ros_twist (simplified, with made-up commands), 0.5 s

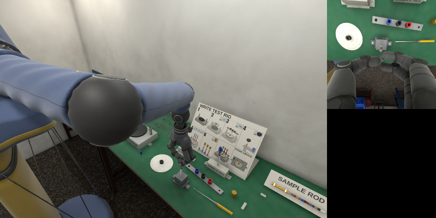R 589 -573 980, -1 0 -100, 14 -99 0, 1, tips 0 -14 159, 15 12 161, -15 9 160. Base. Camera 183 -1046 1653, 48 70 -52, 80 -59 -5

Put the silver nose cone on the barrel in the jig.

twist: {linear: {x: 0.000, y: 0.000, z: -0.004}, angular: {x: 0.00, y: 0.00, z: 0.00}}
gripper: {position: 0.000}
thumb: {thumb_x: 0.000, thumb_y: 0.000, thumb_z: 0.000}
index: {index_x: 0.000, index_y: 0.000, index_z: 0.000}
middle: {middle_x: 0.000, middle_y: 0.000, middle_z: 0.000}
cmd_vel: {linear: {x: 0.000, y: 0.000}, angular: {z: 0.000}}
